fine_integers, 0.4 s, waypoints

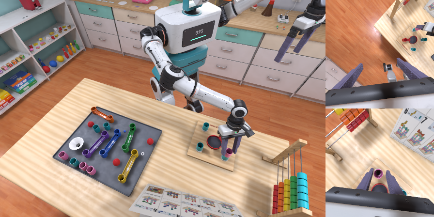R 651 -139 110, 28 -10 -95, -34 -94 0, 47. L 496 245 439, 0 0 -100, 0 -100 0, 128. Base. Camera 796 -585 899, -54 30 -78, 50 87 -2
65123,-13904,11034,30123,-5217,4620,4685,49627,24540,43899,31399,35,-7,12800,0,0,0

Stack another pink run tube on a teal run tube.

63005,-21763,14926,30148,-5237,4541,4086,49613,24510,43897,31404,38,2,12800,-32,-2,-4
